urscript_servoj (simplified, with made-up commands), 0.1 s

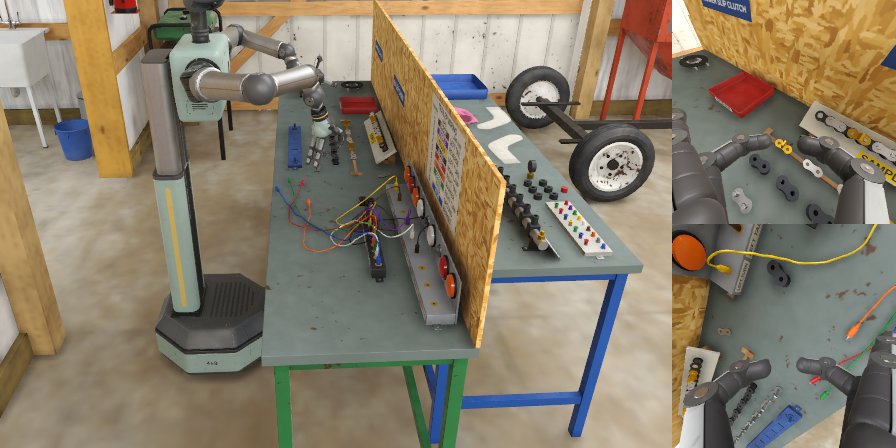R joints 107 55 -106 121 -69 -5 -59, 530 -220 192, 30 13 -94, -77 -55 -32, 25, tips 0 -23 129, 23 101 131, 0 20 131, -23 101 131. L joints 65 87 -76 125 -43 -63 -134, 562 516 227, 73 50 -47, 57 -82 1, 25, tips 0 23 129, 23 -102 129, 0 -20 131, -23 -103 129. Torso joints 821. Base. Camera 420 -2284 1057, 5 87 -49, 100 -6 0
right: servoj([1.8759, 0.9518, -1.8499, 2.1037, -1.2082, -0.0916, -1.0362])
right: rq_move(204)
right: set_thumb([0.000, -0.023, 0.129])
right: set_index([0.023, 0.101, 0.131])
right: set_middle([0.000, 0.020, 0.131])
right: set_ring([-0.023, 0.101, 0.131])
left: servoj([1.1288, 1.5222, -1.3232, 2.1781, -0.7445, -1.0957, -2.3362])
left: rq_move(204)
left: set_thumb([0.000, 0.023, 0.129])
left: set_index([0.023, -0.102, 0.129])
left: set_middle([0.000, -0.020, 0.131])
left: set_ring([-0.023, -0.103, 0.129])
set_torso([0.821])
set_base([0.000, 0.000, 0.0000])

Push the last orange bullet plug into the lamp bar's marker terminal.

right: servoj([1.8912, 1.1107, -1.8633, 2.1656, -1.1612, 0.0159, -1.0108])
right: set_thumb([0.000, -0.022, 0.129])
right: set_index([0.023, 0.103, 0.129])
right: set_middle([0.000, 0.021, 0.131])
right: set_ring([-0.023, 0.103, 0.129])
left: servoj([1.1274, 1.5217, -1.3246, 2.1777, -0.7403, -1.0975, -2.3386])
left: set_middle([0.000, -0.020, 0.130])
set_base([0.000, 0.000, -0.0005])
